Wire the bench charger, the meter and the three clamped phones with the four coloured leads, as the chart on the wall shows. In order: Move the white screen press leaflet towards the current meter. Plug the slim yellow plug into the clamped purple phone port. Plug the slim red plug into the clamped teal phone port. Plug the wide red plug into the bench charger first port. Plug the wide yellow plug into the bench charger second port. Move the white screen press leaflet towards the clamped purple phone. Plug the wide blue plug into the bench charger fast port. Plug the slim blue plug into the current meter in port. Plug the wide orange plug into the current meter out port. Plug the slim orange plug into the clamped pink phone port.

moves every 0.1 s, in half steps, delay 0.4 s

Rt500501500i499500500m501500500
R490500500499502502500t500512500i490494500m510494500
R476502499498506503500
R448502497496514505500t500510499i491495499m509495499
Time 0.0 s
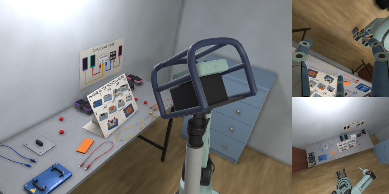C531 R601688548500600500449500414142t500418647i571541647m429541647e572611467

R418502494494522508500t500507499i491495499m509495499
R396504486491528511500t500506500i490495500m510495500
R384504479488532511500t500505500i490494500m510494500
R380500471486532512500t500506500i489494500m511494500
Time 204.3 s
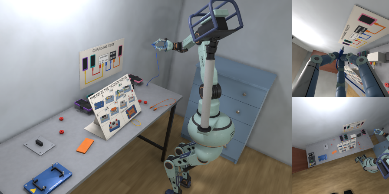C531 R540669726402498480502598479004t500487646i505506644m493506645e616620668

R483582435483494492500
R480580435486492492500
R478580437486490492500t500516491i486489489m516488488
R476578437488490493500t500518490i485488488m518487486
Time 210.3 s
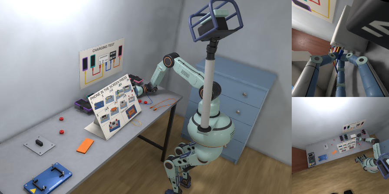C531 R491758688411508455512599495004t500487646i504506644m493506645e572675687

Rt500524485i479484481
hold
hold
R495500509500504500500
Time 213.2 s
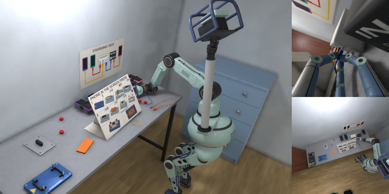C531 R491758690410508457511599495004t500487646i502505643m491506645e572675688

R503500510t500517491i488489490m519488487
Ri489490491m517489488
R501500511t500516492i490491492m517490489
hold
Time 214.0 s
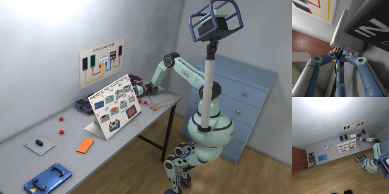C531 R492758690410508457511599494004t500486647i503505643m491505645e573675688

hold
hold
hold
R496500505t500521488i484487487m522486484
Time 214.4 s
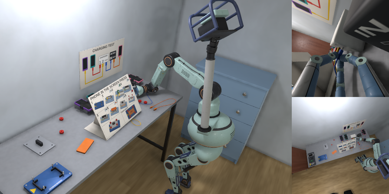C531 R492758690410508457511599494004t500486647i503505644m491506646e572675688

R496500502t500526484i479484481m528483478
Ri479484480m528483477
R495502503
R493502505
R494500508
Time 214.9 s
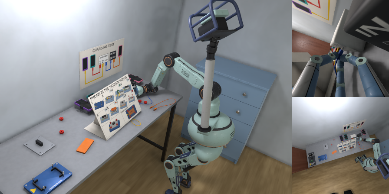C531 R492758690410508457511599494004t500487647i503505643m491506645e572675688

R493500509
R493502509
hold
hold
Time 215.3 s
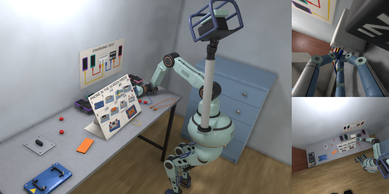C531 R491758689410508458511599494003t500487647i502505643m492505645e572675687

hold
R497502510
R499502514
R500500516
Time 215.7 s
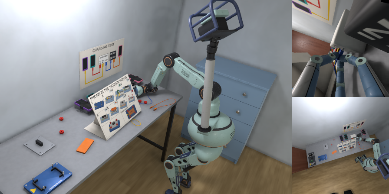C531 R491758689410508457511599494003t500487647i502505643m492505646e572675687

R500500516
hold
R499502514
hold
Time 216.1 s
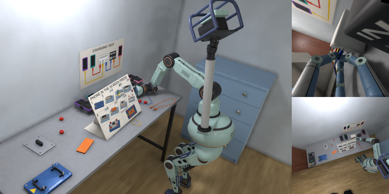C531 R491758690410508457511599495003t500487647i502505643m491505646e572675688

hold
hold
hold
hold
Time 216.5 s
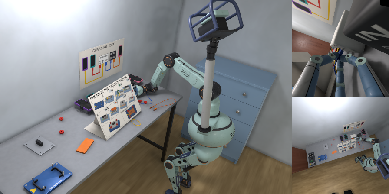C531 R491758690410508457511599495003t500487647i502505643m491505646e572676688

R497500508
R495500506
R492500507t500526484
R490502510
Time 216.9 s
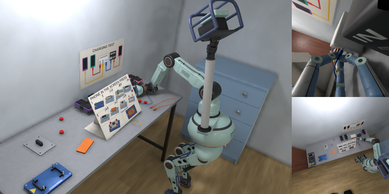C531 R491758691410508457511599495003t500487647i502505643m492505645e573676688

R488502511
R484502513
R482502514
R482504514i481484482
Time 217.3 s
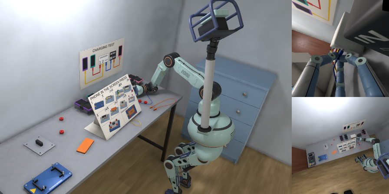C531 R491758691410508457511599494003t500487647i501505643m492505645e572675688

hold
hold
R495500503t500520489i485488487m522487484
R504500498t500507497i495496497m508495496
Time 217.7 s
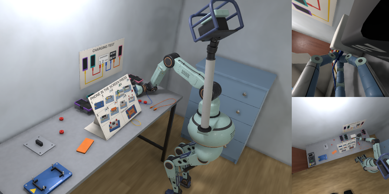C531 R490758692410508457511599494003t500487647i501505642m491505645e572676688

R507500498t500499500i501500500m499500500
R506498499t500497500i501501500m497501500
R512498502
R516498505t500501499i499499498m501499499
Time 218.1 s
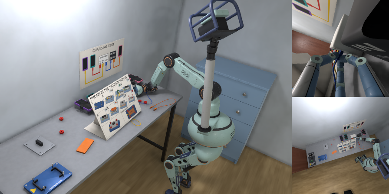C531 R490758692410508458511599495004t500487647i502506643m492505646e572675688

R525496507t500496500i506502500m495502500
R529494508t500496500i510503502m495503500
R528490507i511503503
R525482504i508502503m497502501
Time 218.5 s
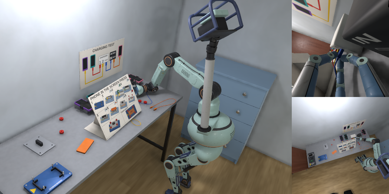C531 R492758692409508458511599494009t500484647i503507643m489507646e573675688

R530466504i505501502
R537450501i503500501
R535438497
R526434493
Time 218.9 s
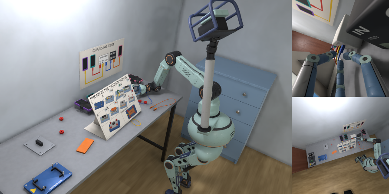C531 R499755693409508458511599494021t500480647i514510645m484509646e577671690

R516448492
R509468495
R504486498
Ri501500500
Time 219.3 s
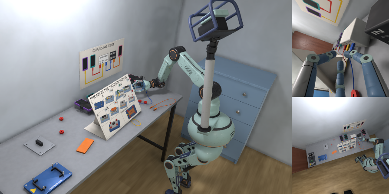C531 R506742693409508459511599494023t500480647i516510646m483510647e582658688

R500500500
hold
R500500500498498499500
R501500498499490492500
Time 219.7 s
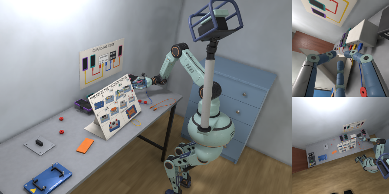C531 R507738692409508458511599494023t500480647i517510646m483510647e584655687

R502502497498482480500
R511506506500472462500
R521512519503464444500
R530518539512472433500
R538522558522484428500
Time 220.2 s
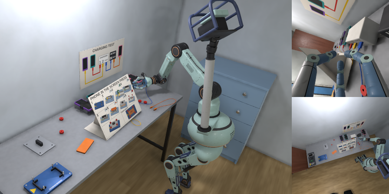C531 R508739691413514452519598494024t500480647i517510646m483510647e584654687

R544524570529494428500
R547526576533502429500
R549524580539510431500
R548522578544516435500
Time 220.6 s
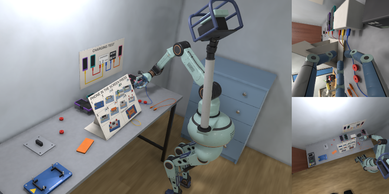C531 R515743699441553440562578508024t500480647i517510646m483510647e587649685

R544518576550520440500
R539512577555522447500
R525500578560522456500
R510496577562520467500
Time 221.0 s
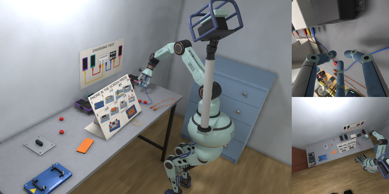C531 R527750717474589462592535518024t500480647i518510646m483510647e587647683

R498514557548514482500
R495538532529508492500
R497544513
R499536502504500498500
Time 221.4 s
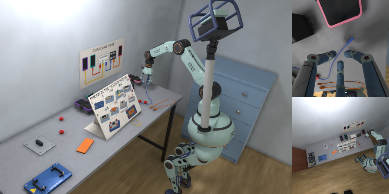C531 R534751736502600505600497507024t500480647i518510646m483510647e583645677

R500520497
R501508496
hold
hold
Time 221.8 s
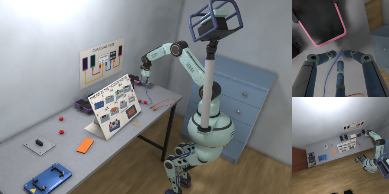C531 R533758741506598517600493503024t500480647i518510646m483510647e580649678

R508500496500506500500
R515500494500514500500
R517502491500516500500
R516502492500514500500
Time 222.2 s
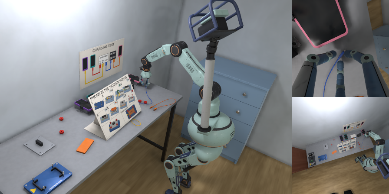C531 R533759741507598517600493503024t500480647i518510646m483510647e580649678

R511502496500508500500
R503500500
hold
hold
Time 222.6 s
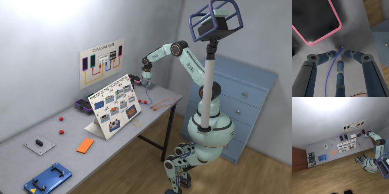C531 R537759739508598517599493493024t500480647i518510646m483510647e581647677

R498512499500508500500
R497524500500514500500
R497528500500512500500
R498524499
R500512500
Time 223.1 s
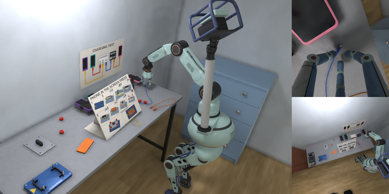C531 R537760739509598516599493489024t500480647i518510646m483510647e580648678

R500504500
Rm499500500
hold
Rm498500500
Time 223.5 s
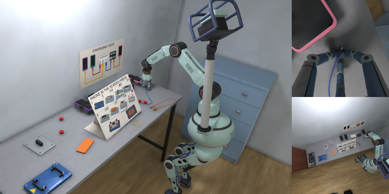C531 R536765739510598516598493484023t500480647i518510646m484510646e579651679

R500506500
R502510501t500499500
R500500500m498500501
hold
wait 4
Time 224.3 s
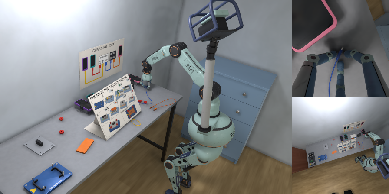C531 R536765739509598516598493484024t500480646i518510646m482510646e579651679

R502502501t500505500i496498500m503498500
Rm504498500
R502502501t500505500i496498500
Rt500505500i496498500m504498500
Rt500505500i496498500m504498500
Rt500505500i496498500m504498500
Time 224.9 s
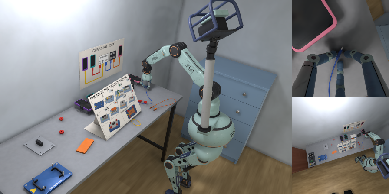C531 R537765739510598516598493484019t500483647i515509646m484509646e579651679

Rt500502499i498499499m501499499
Rt500506497i494496496m506496497
Rt500509496i489493494m510493495
Rt500509496m510493495
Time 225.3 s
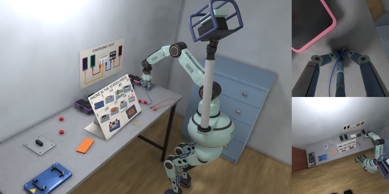C531 R537765739509598516598493484012t500488647i512508647m488508647e579651679

R501500498
R500498500
R500494500t500507497i495494497m504496497
R500488500t500506497i497495498m503496498
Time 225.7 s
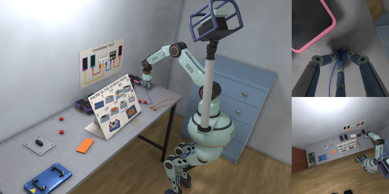C531 R537765739509598516598493484005t500489647i507507645m492506645e579651679

R500484500
R500484500i496495497
R500484500
R500488500
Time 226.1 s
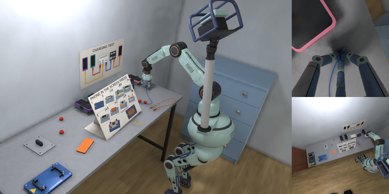C531 R537764739510598516598493484005t500488647i507507646m493506645e579650679

R500494500
hold
hold
R500486500t500508496i494494496m505495497
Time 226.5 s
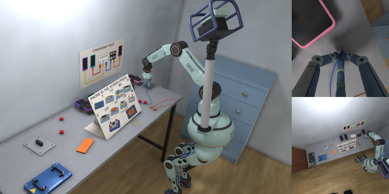C531 R537760739509598516598493484005t500488647i507507645m492506645e580648678

R501470498498500499500t500512494i489491493m510492493
R504458488489496501500t500515492i486490490m513491491
R508454473473488505500
R507478452453478514500t500516492i486489490m513490491
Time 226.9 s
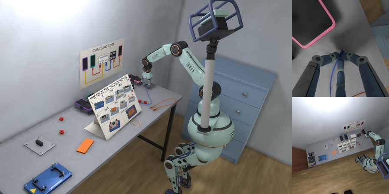C531 R537759739510598516598493484005t500488647i507507645m493506645e581648677

R498506438442468525500t500517491i484488488m515489489
R485512435441464540500t500519489i482487486m518488487
R474506436442466551500t500520488i481486485m519487485
R468500434447468560500
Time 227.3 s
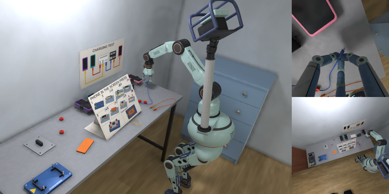C531 R538751734506600503599494491003t500489647i506507645m493506645e583644677

R465498434455474566500m518487486
R467496433460480570500
R468494437463486575500
R471494444469498580500
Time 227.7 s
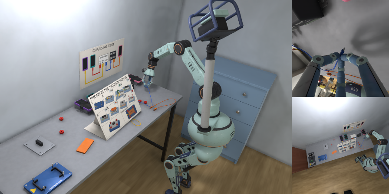C531 R532753716477587456593532515002t500490646i505507645m494506644e587649685

R473496453477510581500
R478498473488522580500
R482504494496530573500
R479522511502528552500
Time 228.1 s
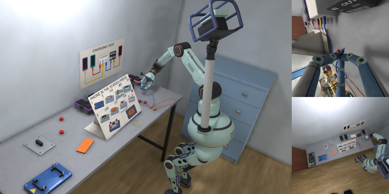C531 R524750702445551434561579510002t500490646i505507645m494506644e589655691

R474540520504520531500
R476540517502510514500
R483530512
R492516507499502502500t500517491i484487488m515489489
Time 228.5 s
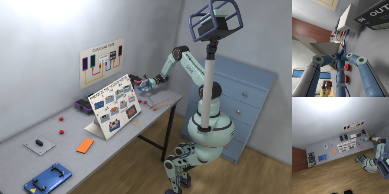C531 R519750700417513445515599501002t500490646i505507645m494506644e588666697

Rt500514493i488490491m512491492
R500502500
hold
Rt500517490i485488488m515489489
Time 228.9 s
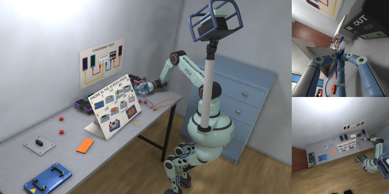C531 R515757703415508449509600501002t500490647i505507645m494506644e585675699

R495502503500502500500t500518489i483487487m517488487
R487504510t500519489
R478506518500502500500
R471506523500504500500
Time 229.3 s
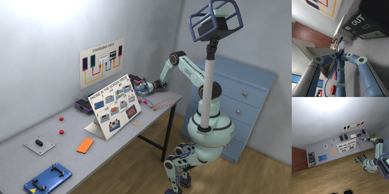C531 R515757703414508449509600501003t500489647i506507645m494506645e585675699

R474504520
R482502514
R491502505501502498500
hold
